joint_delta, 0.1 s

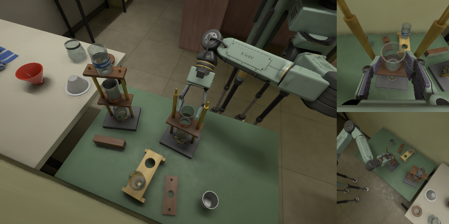R joints 0 110 85 120 118 105 -111, 609 -383 987, 79 -8 -61, -9 -100 1, 56. Torso joints 620. Base. Camera 948 -372 1476, -53 -14 -84, -30 95 4

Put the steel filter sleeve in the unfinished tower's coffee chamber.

R513518467515463536484500 B500500500
